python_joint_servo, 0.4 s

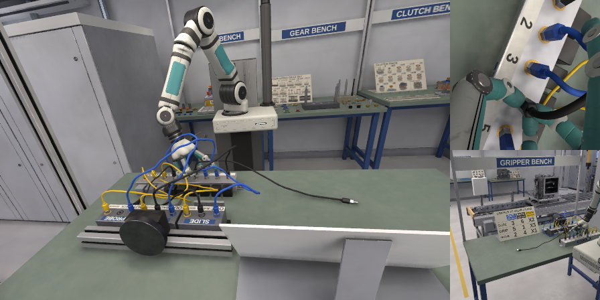R joints 33 24 123 37 42 -32, 466 -145 64, 18 36 -92, 86 -51 -3, 11, tips 0 -14 133, 93 -29 144, 9 10 131, -2 13 131, -99 -33 140. Torso joints 659. Base. Camera 1152 87 473, -90 -14 -41, -10 99 -11
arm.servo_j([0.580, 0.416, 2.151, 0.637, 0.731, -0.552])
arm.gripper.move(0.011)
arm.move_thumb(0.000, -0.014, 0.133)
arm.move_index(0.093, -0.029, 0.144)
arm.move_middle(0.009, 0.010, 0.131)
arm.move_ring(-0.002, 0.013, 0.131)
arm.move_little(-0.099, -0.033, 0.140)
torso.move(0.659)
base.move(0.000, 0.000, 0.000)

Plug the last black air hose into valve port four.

arm.servo_j([0.614, 0.450, 2.127, 0.674, 0.783, -0.604])
arm.gripper.move(0.001)
arm.move_thumb(0.000, 0.003, 0.118)
arm.move_index(0.090, -0.029, 0.145)
arm.move_middle(0.000, -0.001, 0.121)
arm.move_ring(0.001, -0.001, 0.121)
arm.move_little(-0.100, -0.033, 0.140)
